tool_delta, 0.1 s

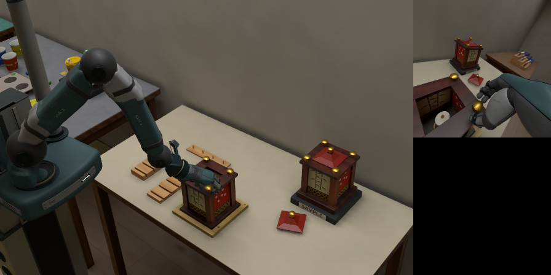R -75 1173 1329, 12 92 37, 95 0 -31, 34, tips 15 23 124, 24 71 125, 6 71 125. Base. Camera 1361, -4 59 81, 100 7 0

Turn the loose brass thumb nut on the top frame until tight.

R501501501506481478501t500500500i500500500m500500500 B500500500
